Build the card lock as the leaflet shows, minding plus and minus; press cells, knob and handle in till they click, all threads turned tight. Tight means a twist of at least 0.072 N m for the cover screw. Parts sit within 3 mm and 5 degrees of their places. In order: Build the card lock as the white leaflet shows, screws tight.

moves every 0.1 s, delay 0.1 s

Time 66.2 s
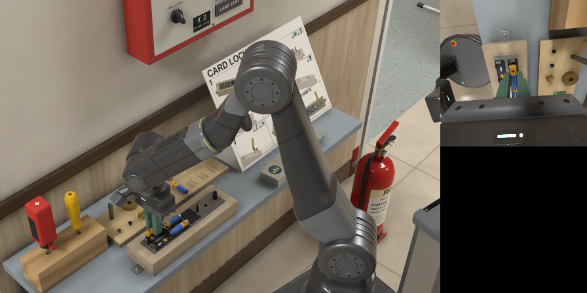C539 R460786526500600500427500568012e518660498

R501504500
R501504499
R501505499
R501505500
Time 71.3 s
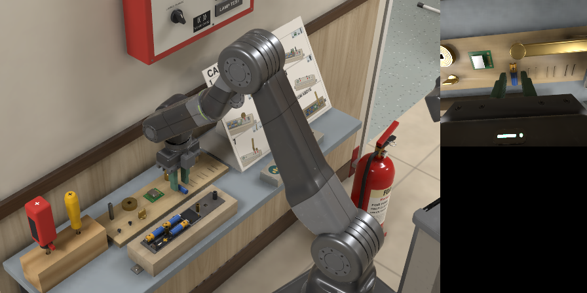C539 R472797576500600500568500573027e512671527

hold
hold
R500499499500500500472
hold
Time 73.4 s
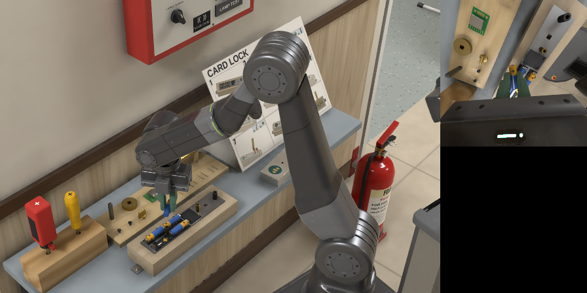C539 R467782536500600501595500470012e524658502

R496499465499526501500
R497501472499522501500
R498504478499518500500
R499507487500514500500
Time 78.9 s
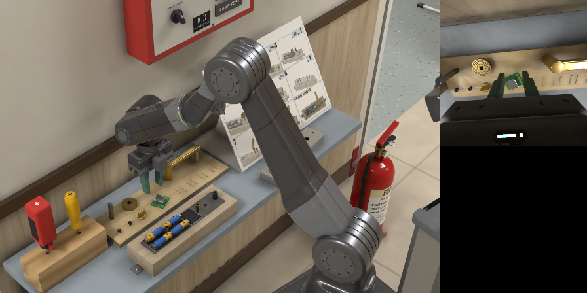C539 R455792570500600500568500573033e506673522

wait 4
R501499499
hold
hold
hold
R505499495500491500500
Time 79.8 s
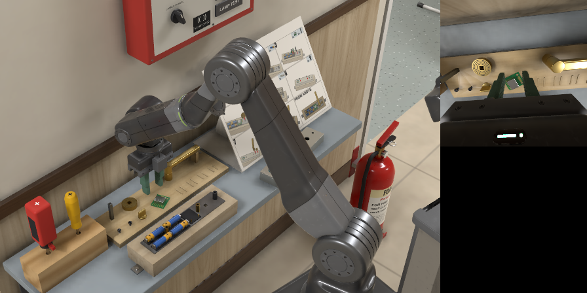C539 R455793570500600500568500573033e506673522

R508498491500483500500
R509498489500480500500
R509499490500480500500
R508499492500483500500
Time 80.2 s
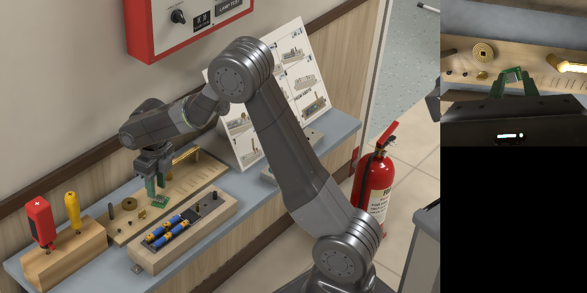C539 R459792565500600500545500589033e509670520

R507499493500488500500
R503500496500494500500
hold
R501500500
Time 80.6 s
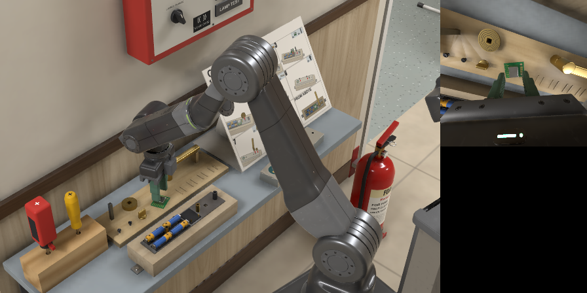C539 R460792564500600500534500594033e510669519

hold
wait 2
R501503499
R501506499
R500507500
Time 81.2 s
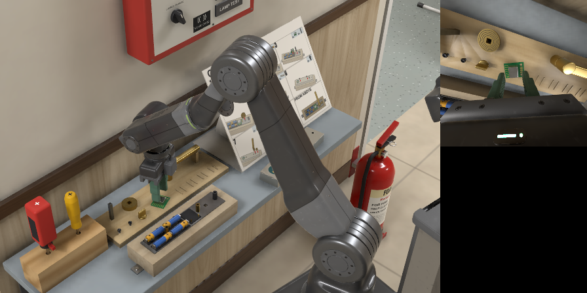C539 R460794564500600500535500594033e509670519

R501507500
R501507500
R501506500
hold
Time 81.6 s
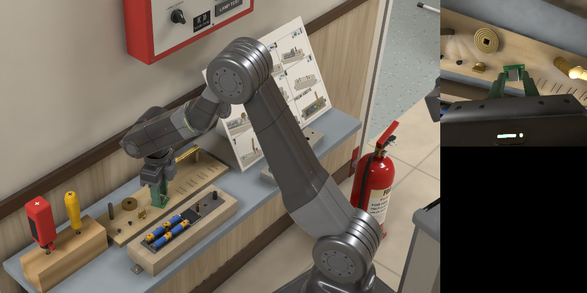C539 R460797564500600500535500594033e507671520

hold
R501500499500500501466
hold
hold
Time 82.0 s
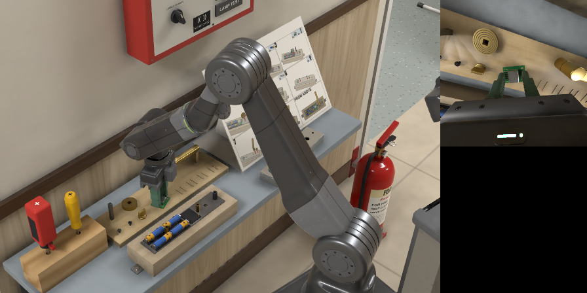C539 R460798564500600500535500594033e507672520

hold
hold
hold
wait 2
R503490498500511500500
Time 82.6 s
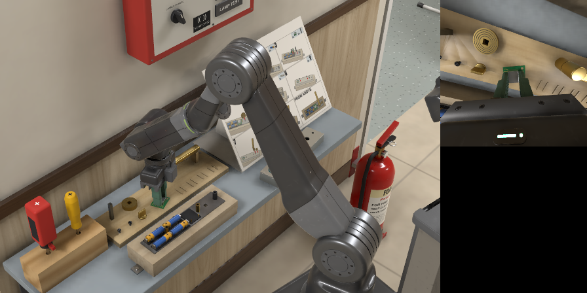C539 R460798564500600500535500594019e507671520

R505481495500524500500
R509479491500534500500
R514481487500540500500
R516482484500542500500
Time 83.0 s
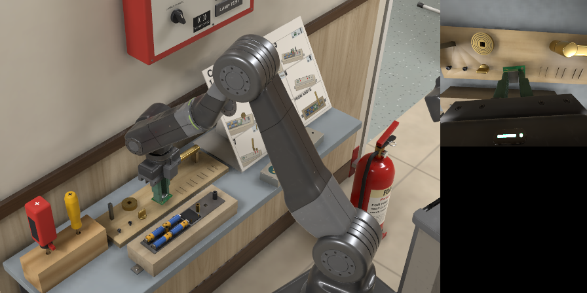C539 R463791561500600500569500572019e514666516

R517483483500542500500
R518485482499542500500
R518487482499542500500
R519489481500542500500
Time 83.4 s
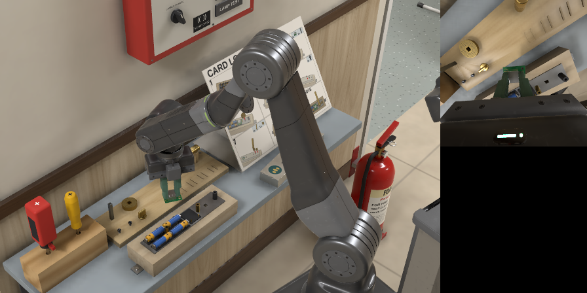C539 R470784553500600500599500515019e523660510

R519492481500542500500
R518497482500540500500
R516503483500537500500
R511508489500530500500
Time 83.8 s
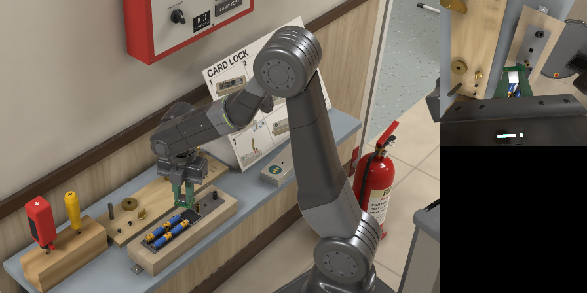C539 R478782545500600500589500455019e530656505

R505510496499522500500
R501508499499511500500
R501503500500503500500
R501500500
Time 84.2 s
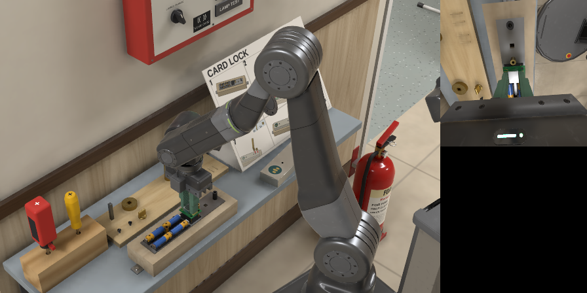C539 R480785543500600500574500432019e528657505

hold
hold
R501500500
R500502500
R500504500
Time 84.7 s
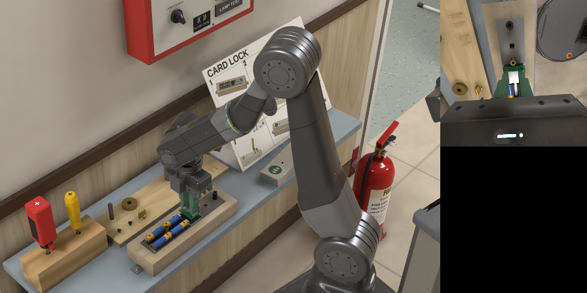C539 R480786543500600500574500432019e527657506

R500504500
R500504499
R501504499
R501504500
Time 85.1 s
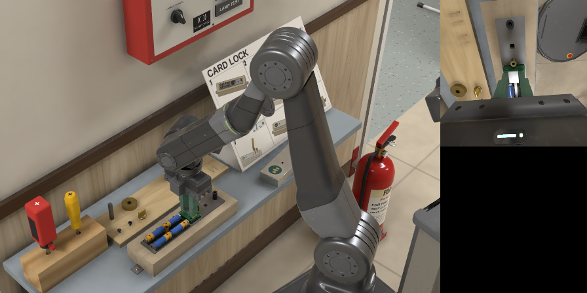C539 R480788543500600500574500432019e526658506

R501504500
R501503500
hold
hold
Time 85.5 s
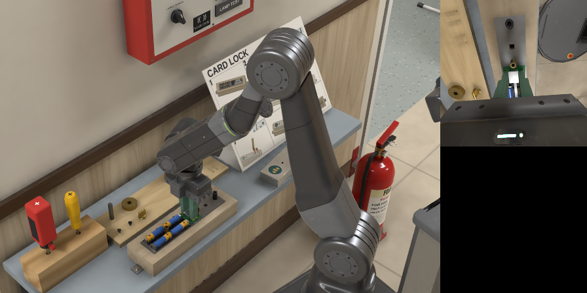C539 R480789543500600500574500432019e525658506

R500500500500500500510
R500500500500500500507
hold
R501499500
hold
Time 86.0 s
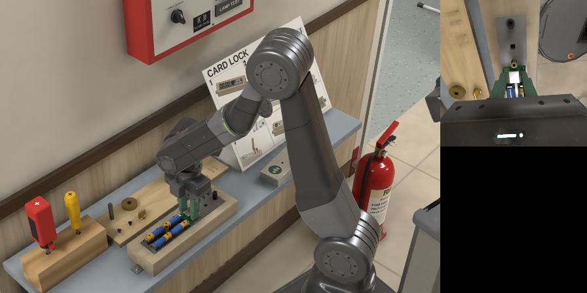C539 R480789543500600500574500432029e525658506

hold
hold
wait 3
R501492500
R499484500500498501496
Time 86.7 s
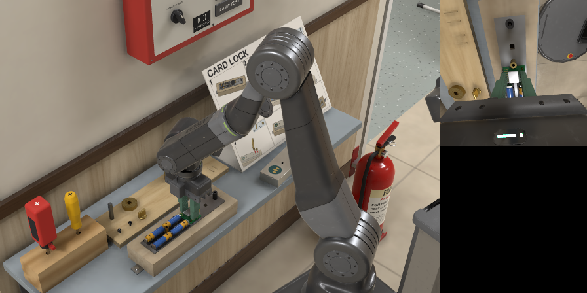C539 R480788543500600500574500432026e526658506

R489482501500486501500
R476485502500474500500
R466492503500467499500
R461498505500463500500
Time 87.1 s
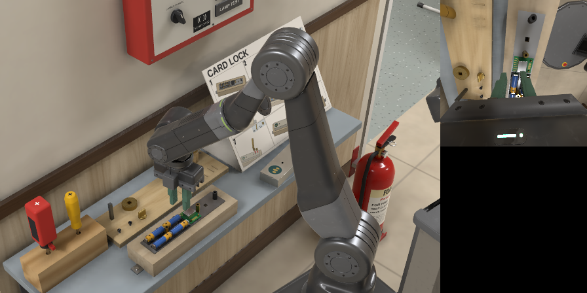C539 R470781544500600500592500461026e524659505

R459501505500462500500
R459501505500462500500
R459500505500463501500
R460500504500464501500
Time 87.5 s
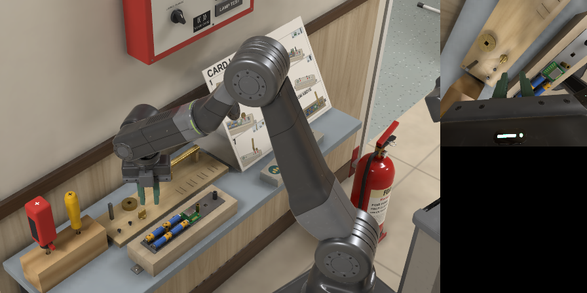C539 R451782546500600500598500519022e512665508

R464500503500467500500
R469500503500471500500
R475500504500475501500
R479499503500480501500
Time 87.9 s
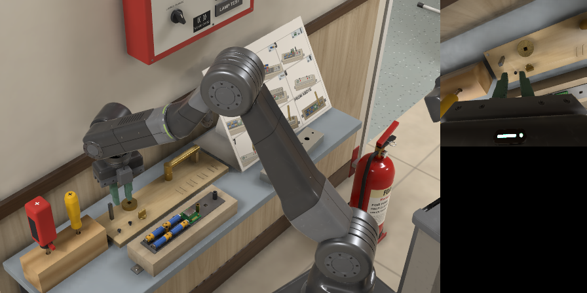C539 R437782548500600500579500561022e503671510

R485499502500485501500
R490500501500489500500
R495499500
R499500500
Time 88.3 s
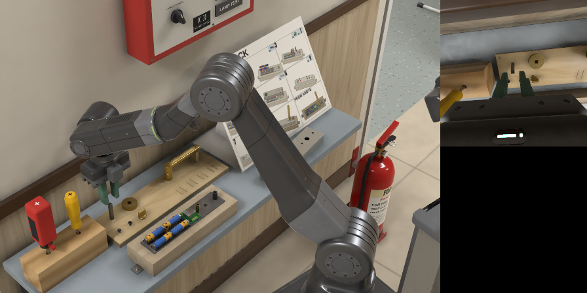C539 R431782549501600500568500573022e499674510

R501500500500500501500
hold
hold
R502505500
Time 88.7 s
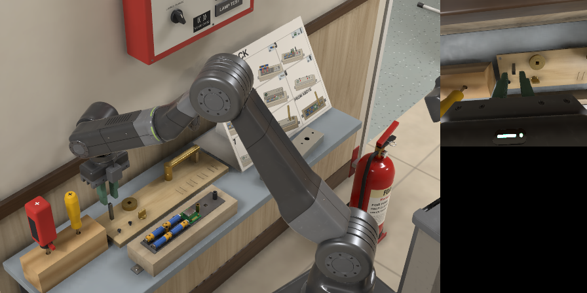C539 R431783549500600500568500573022e499674510

R502511499
R501514500500501500500
R501513500
R502510500500501500500
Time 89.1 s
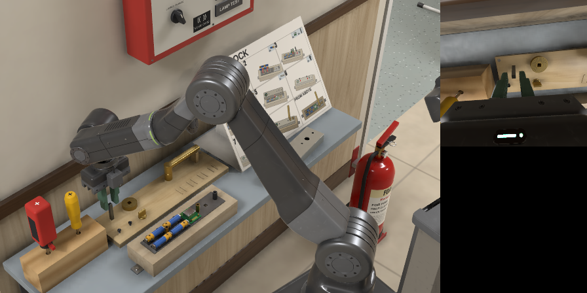C539 R431789549500600500569500573022e497676511

R501507499
R501504500
hold
hold
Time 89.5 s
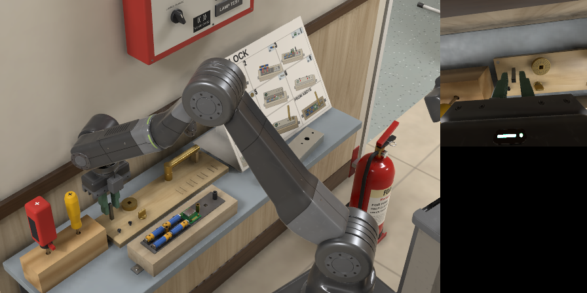C539 R431791549500600500569500572022e496677511

R501499499500500500478
hold
hold
hold
hold
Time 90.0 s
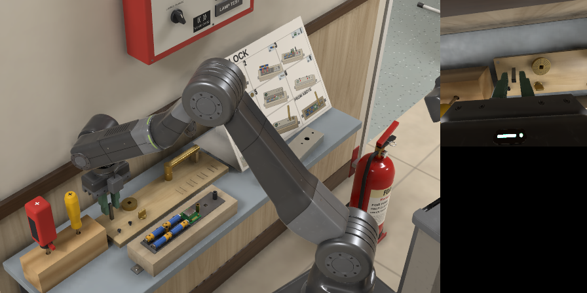C539 R431791548500600500569500572016e496677511

hold
hold
hold
R501489500500501501500
R504479500500504501500
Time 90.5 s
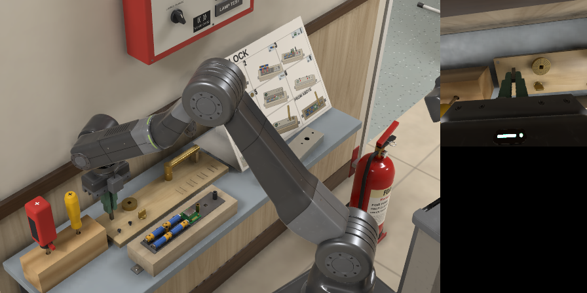C539 R431791548500600500569500572007e497676511

R518477501500514500500
R534481502500525500500
R548483504500533500500
R557485504500539500500
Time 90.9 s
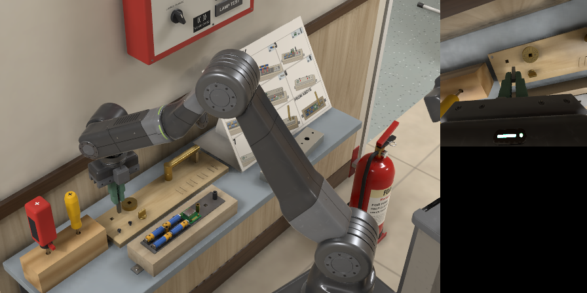C539 R441782549499600500587500550007e508667510

R561486504500541499500
R561487504500541499500
R558488504500538500500
R553489503500535500500
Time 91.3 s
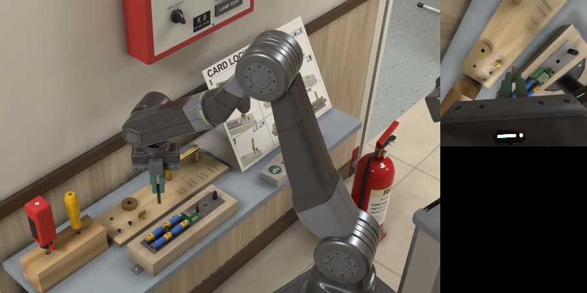C539 R468776551500600500599500490007e527658507

R546490503500531499500
R539493502500527499500
R528502502500522500500
R517511501500518500500
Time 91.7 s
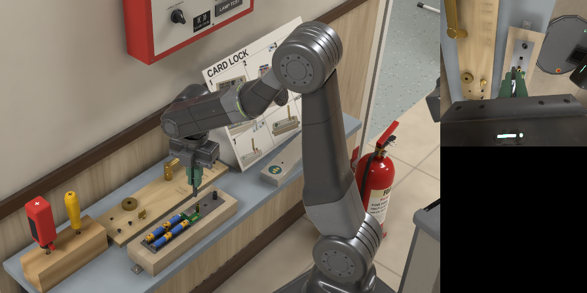C539 R487773552500600500585500447007e539654505

R508514500500513499500
R502512500500509500500
R501507500500505500500
R501503500
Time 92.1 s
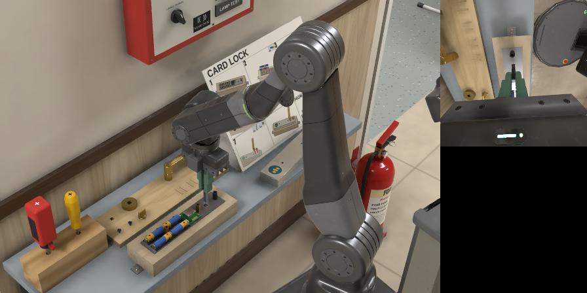C539 R490778553500600500574500432007e536655506

hold
hold
hold
R500500500
R500502500
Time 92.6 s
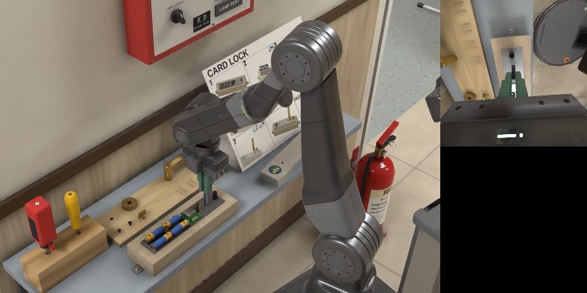C539 R490779553500600500573500432007e536655507

R500504500
R500504500
R500504500
R501504500
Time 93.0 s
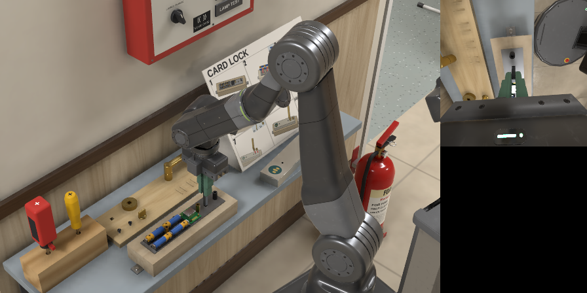C539 R489781553500600500573500432007e535655507

R501504500
R501505500
R501505500
R500504500
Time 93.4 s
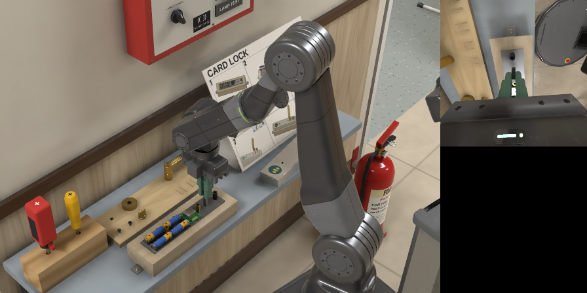C539 R490783553500600500573500432007e533656508

R500504499
R501504499
R501503500
hold
